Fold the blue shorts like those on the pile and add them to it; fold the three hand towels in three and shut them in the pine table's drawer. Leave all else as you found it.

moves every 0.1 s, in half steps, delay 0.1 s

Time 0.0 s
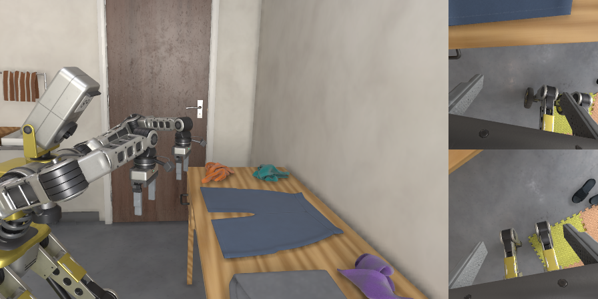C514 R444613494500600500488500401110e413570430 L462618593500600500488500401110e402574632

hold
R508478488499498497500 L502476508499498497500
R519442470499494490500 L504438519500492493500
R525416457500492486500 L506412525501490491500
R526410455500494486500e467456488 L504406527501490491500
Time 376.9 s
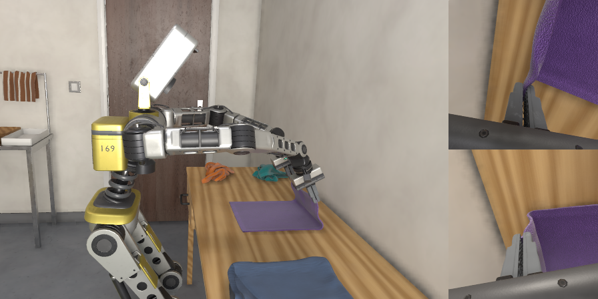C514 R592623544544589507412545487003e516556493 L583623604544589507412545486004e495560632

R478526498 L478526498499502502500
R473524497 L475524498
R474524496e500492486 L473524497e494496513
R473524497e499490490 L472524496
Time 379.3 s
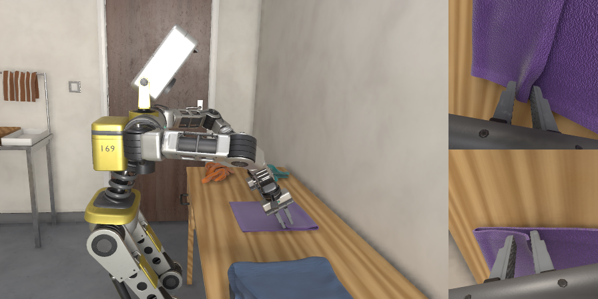C514 R568645540547588508413548487031e515559480 L558645601547588507413548487030e488564644

R489482498498500506500 L490482501500500507500
R487480499500500507500 L488480500500500507500
R487480499500500507500 L488478500498500506500
R488478500498500506500 L486480500498500506500
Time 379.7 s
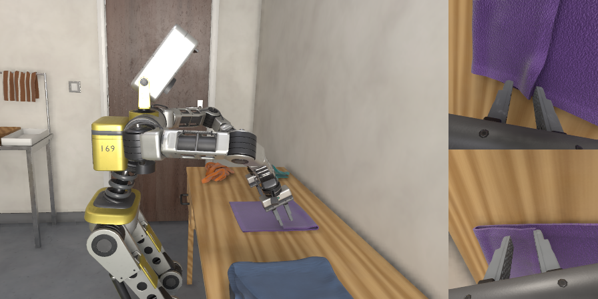C514 R565641540543590507411544486031e515556478 L556641601543590507411543487030e487562646

R488478500497500508500 L487480499500500507500
R487480499497500508500 L488478500500500507500
R483480496500500507509e499490497 L484480499497500508510e497480505
R464482496500500512500e496482488 L463482498497500512500
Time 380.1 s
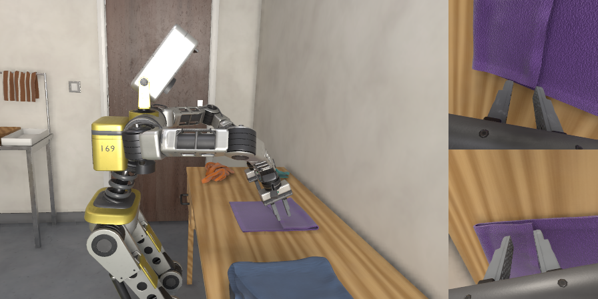C514 R562636539538592506409538486040e515553477 L553636601538592506409538486040e486558647

R442484494498500515500 L442484494499500516500
R432484492495500518500 L433484490498500518500
R431486494497500519500 L431486489497498519500
R432486495497500519500 L432486492497498519500
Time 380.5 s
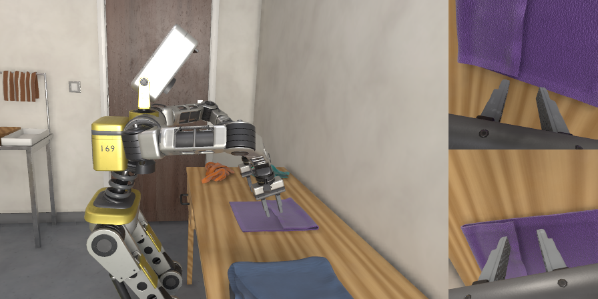C514 R550633538527596504405528485040e513549474 L541633600527596504405528486040e483555650

R434488491498500518500 L433488493498500518500
R445498493499500513500 L445498493499500513500
R457510494499500509500 L457510494499500509500
R463516495498500506500 L462516492498500506500
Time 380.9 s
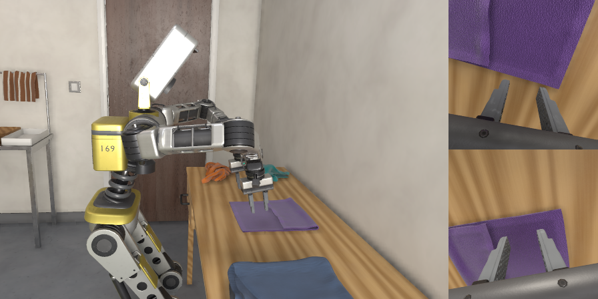C514 R537631537517599503403517485040e512548471 L528631598517599503403517485040e480555653

R463516495500500504500e500498500 L464516494500500504500e495500504
R463516495500500504500 L464516494500500504500
R466514497500500504500 L465514495500500504500
R478510498 L478510498
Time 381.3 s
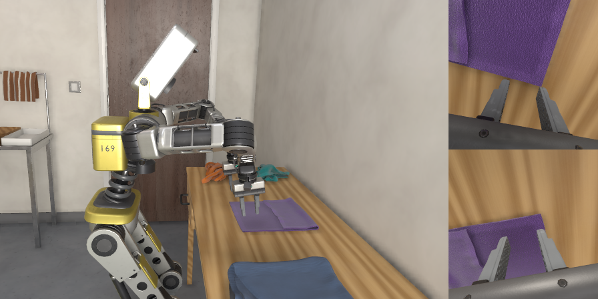C514 R529635535513599502402513485040e512548470 L519635596513599503402513485040e479555654

hold
hold
hold
R500522500 L498522499
